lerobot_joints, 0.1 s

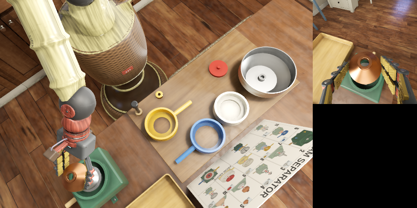R joints 21 3 34 100 -68 28 -81, 567 -350 254, 30 -56 -77, -88 -47 1, 83. Torso joints 190. Camera 764 -96 939, -34 10 -94, 54 83 -11
{"j1.pos": 20.5, "j2.pos": 3.0, "j3.pos": 34.0, "j4.pos": 99.8, "j5.pos": -68.3, "j6.pos": 28.2, "j7.pos": -81.1, "grip.pos": 63, "t1.pos": 190.1}

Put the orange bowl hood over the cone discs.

{"j1.pos": 20.6, "j2.pos": 3.3, "j3.pos": 34.0, "j4.pos": 99.6, "j5.pos": -68.3, "j6.pos": 28.1, "j7.pos": -81.1, "grip.pos": 54, "t1.pos": 190.1}
